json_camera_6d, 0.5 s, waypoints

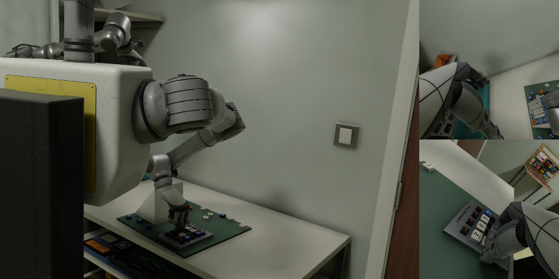R -111 306 1361, -6 98 21, 72 19 -66, 0, tips 19 44 120, 20 56 120, 7 47 73, -10 44 64. L -262 -181 1407, -7 98 20, -32 17 -93, 104, tips 9 10 133, 25 -112 135, 6 -113 135, -11 -113 131. Base. Camera 621, 7 -98 -20
{"right": {"position": [-0.111, 0.306, 1.361], "rotation": [0.688, -0.110, 0.718, 0.724, 0.186, -0.665], "gripper": 0.000, "thumb": [0.019, 0.044, 0.120], "index": [0.020, 0.056, 0.120], "middle": [0.007, 0.047, 0.073], "ring": [-0.010, 0.044, 0.064]}, "left": {"position": [-0.262, -0.181, 1.407], "rotation": [0.944, 0.128, -0.303, -0.322, 0.172, -0.931], "gripper": 0.104, "thumb": [0.009, 0.010, 0.133], "index": [0.025, -0.112, 0.135], "middle": [0.006, -0.113, 0.135], "ring": [-0.011, -0.113, 0.131]}, "base": [0.000, 0.000, 0.000]}

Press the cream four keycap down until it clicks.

{"right": {"position": [-0.116, 0.291, 1.360], "rotation": [0.684, -0.108, 0.721, 0.727, 0.184, -0.662], "gripper": 0.012, "thumb": [0.017, 0.030, 0.122], "index": [0.017, 0.072, 0.124], "middle": [0.007, 0.045, 0.077], "ring": [-0.010, 0.044, 0.072]}, "left": {"position": [-0.261, -0.181, 1.409], "rotation": [0.944, 0.129, -0.303, -0.322, 0.172, -0.931], "gripper": 0.104, "thumb": [0.009, 0.010, 0.133], "index": [0.025, -0.112, 0.135], "middle": [0.006, -0.113, 0.135], "ring": [-0.011, -0.113, 0.131]}, "base": [0.000, 0.000, 0.000]}
